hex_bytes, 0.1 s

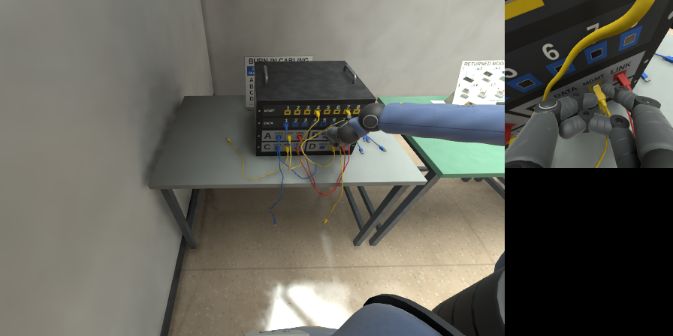R 378 640 803, 15 66 73, 89 22 -39, 0, tips 0 3 166, 15 30 179, -15 -24 120. Base. Head -14 46. Camera 1572, 0 72 69, 100 0 0

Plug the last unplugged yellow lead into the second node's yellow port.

800800800800800800FFF800800800800800800800800800800800800800800
